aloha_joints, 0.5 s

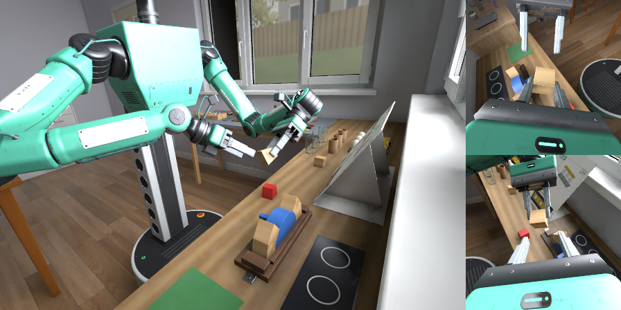R joints 42 54 -64 127 -139 40 0, 525 -102 205, 52 64 -56, 85 -41 32, 62. L joints 33 8 -26 89 -104 95 -90, 564 -23 185, -23 -78 -58, -78 50 -37, 39. Torso joints 650. Base. Camera 867 -570 430, -59 72 -37, 79 61 -8
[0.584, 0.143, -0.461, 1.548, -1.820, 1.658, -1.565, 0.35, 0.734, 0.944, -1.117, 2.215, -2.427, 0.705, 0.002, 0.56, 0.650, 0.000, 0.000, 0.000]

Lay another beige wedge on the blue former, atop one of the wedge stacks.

[0.545, 0.096, -0.428, 1.542, -1.788, 1.616, -1.507, 0.00, 0.717, 0.946, -1.108, 2.224, -2.451, 0.696, 0.019, 0.56, 0.650, 0.000, 0.000, 0.000]
